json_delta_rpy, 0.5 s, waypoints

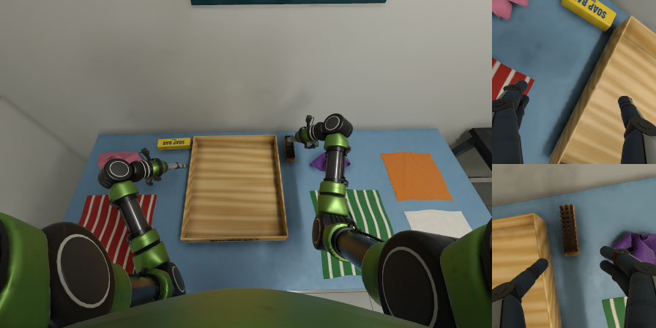R 628 -239 159, 34 -1 -94, -5 -100 -1, 75, tips 0 -47 145, 12 46 147, -12 46 147. L 476 320 169, 34 0 -94, 40 -91 14, 126, tips 0 75 145, 12 -74 147, -12 -74 147. Base. Head 0 60. Camera 100 0 908, 49 0 -87, 0 -100 0

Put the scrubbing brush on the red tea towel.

{"right": {"position": {"x": 25.0, "y": 7.2, "z": -34.1}, "rotation": {"roll": 0.5, "pitch": 0.8, "yaw": 0.7}, "grip": 0.45, "thumb": {"thumb_x": 0.0, "thumb_y": 8.7, "thumb_z": 0.0}, "index": {"index_x": 0.0, "index_y": -6.7, "index_z": 0.0}, "middle": {"middle_x": 0.0, "middle_y": -6.6, "middle_z": 0.0}}, "left": {"position": {"x": 0.3, "y": 0.0, "z": -0.6}, "rotation": {"roll": 0.0, "pitch": 0.1, "yaw": 0.0}}, "base": {"forward": 0.1, "left": 0.1, "turn_left": 0.0}, "head": {"pan": -0.1, "tilt": 0.0}}
